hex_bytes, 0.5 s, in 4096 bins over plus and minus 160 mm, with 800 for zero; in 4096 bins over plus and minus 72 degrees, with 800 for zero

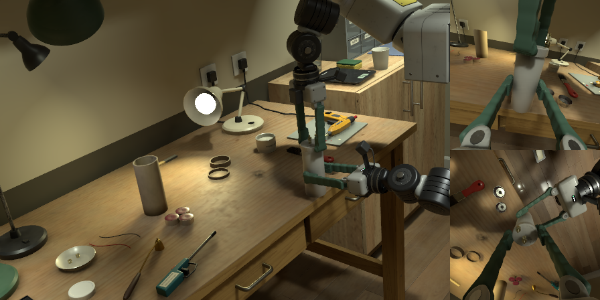R 149 541 1267, 0 100 0, 44 0 -90, 57. L 152 629 1263, -75 9 65, 66 0 75, 52. Camera 691, -6 39 92, 99 14 0

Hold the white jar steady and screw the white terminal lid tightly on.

7FC8048008038037FE5AD800800800800800800A78
